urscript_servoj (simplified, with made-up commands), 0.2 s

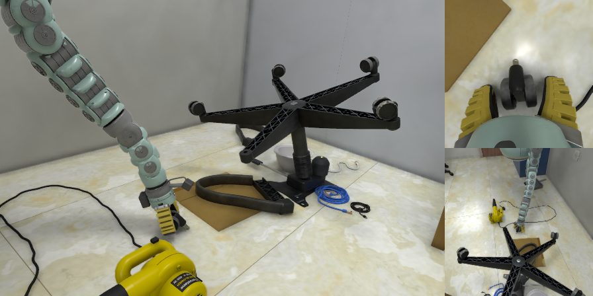R joints 114 3 -17 3 -70 -7 19, 412 -250 25, 13 -30 -94, -92 -40 1, 69. Torso joints 68. Camera -281 -641 552, 88 32 -35, 36 -93 6
servoj([1.9964, 0.0461, -0.3037, 0.0599, -1.2168, -0.1287, 0.3245])
rq_move(52)
set_torso([0.068])

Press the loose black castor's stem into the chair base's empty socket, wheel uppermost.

servoj([1.8741, 0.0808, -0.2779, 0.0383, -1.2051, -0.1208, 0.4894])
rq_move(55)
